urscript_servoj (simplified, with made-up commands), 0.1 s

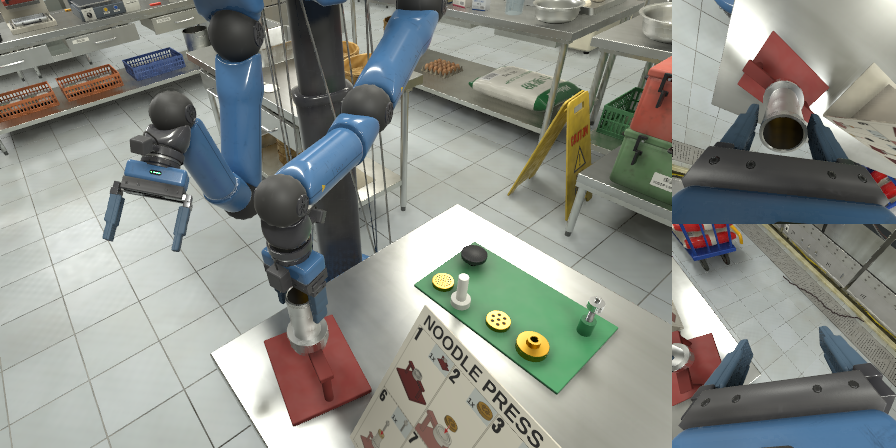R joints 30 18 143 0 -109 153, 482 -448 336, 68 -39 -62, -21 -91 35, 94. L joints -41 67 31 0 -98 -12, 586 -222 199, 0 0 -100, 80 61 0, 68. Torso joints 654. Base. Camera 1092 -249 780, -76 15 -63, 27 96 -9
right: servoj([0.5240, 0.3219, 2.4885, -0.0012, -1.9033, 2.6769])
right: rq_move(0)
left: servoj([-0.7126, 1.1745, 0.5451, 0.0000, -1.7186, -0.2069])
left: rq_move(71)
set_torso([0.654])
set_base([0.000, 0.000, 0.0000])

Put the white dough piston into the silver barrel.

left: servoj([-0.7071, 1.1614, 0.6685, 0.0064, -1.8231, -0.1934])
set_base([0.000, 0.000, 0.0001])
